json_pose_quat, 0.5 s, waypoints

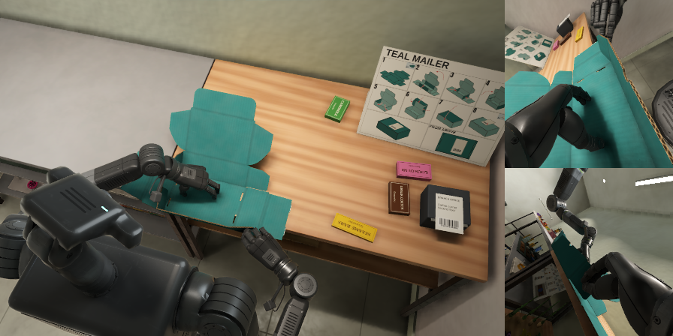R 288 -171 815, 61 58 -54, 6 64 76, 0, tips 15 44 124, 23 53 125, 6 51 126, -10 41 61, -21 40 54. L 385 19 796, 1 -1 -100, -24 97 -1, 79, tips 15 3 124, 24 -92 125, 6 -91 125, -10 -41 60, -21 -40 55. Base. Camera -88 -335 1969, 45 16 -88, 28 -96 -4
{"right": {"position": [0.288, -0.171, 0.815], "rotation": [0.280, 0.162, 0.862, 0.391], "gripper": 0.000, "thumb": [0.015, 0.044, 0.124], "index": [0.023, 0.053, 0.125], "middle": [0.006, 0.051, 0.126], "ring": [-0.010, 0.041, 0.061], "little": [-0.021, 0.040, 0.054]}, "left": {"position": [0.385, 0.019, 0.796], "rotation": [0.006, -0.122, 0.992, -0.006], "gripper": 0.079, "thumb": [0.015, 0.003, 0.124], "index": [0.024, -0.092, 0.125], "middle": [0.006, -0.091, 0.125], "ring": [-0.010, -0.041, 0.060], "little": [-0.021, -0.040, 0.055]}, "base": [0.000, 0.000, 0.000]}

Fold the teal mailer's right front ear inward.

{"right": {"position": [0.342, -0.149, 0.809], "rotation": [0.175, 0.219, 0.902, 0.328], "thumb": [0.015, 0.047, 0.123], "index": [0.023, 0.052, 0.125], "middle": [0.006, 0.048, 0.125], "little": [-0.020, 0.040, 0.055]}, "left": {"position": [0.383, 0.021, 0.784], "rotation": [0.002, -0.122, 0.992, -0.004], "gripper": 0.076, "thumb": [0.015, -0.001, 0.125], "index": [0.025, -0.092, 0.125], "middle": [0.006, -0.093, 0.126], "ring": [-0.010, -0.041, 0.064], "little": [-0.021, -0.039, 0.057]}}
